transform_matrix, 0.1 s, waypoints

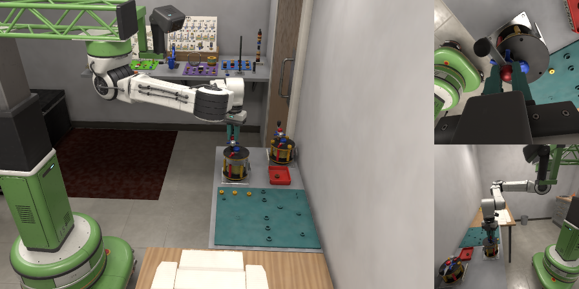R 734 196 185, 0 0 -100, 95 -32 0, 18. Base. Camera 783 -1064 897, -8 86 -51, 100 10 1
matrix: 0.323 0.946 0.002 0.734 0.946 -0.323 -0.001 0.196 0.000 0.002 -1.000 0.185; gripper: 0.018
base: 0.000 0.000 0.000

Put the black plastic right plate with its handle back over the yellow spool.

matrix: 0.330 0.944 -0.004 0.733 0.944 -0.330 0.000 0.196 -0.001 -0.003 -1.000 0.165; gripper: 0.000
